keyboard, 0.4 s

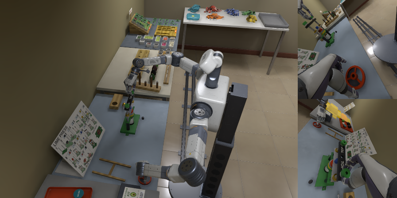R -110 1060 1443, -1 100 0, -56 -1 -83, 24, tips 14 25 125, 24 64 125, 6 65 125, -11 43 56, -22 42 51. L -1 1273 875, 0 100 0, 3 0 -100, 69, tips 15 11 123, 15 -104 124, 6 -44 74, -10 -40 66, -22 -39 59. Base. Camera 2088, 1 62 79, 100 -2 0

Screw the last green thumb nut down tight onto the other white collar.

R> e35 x15 L> x1
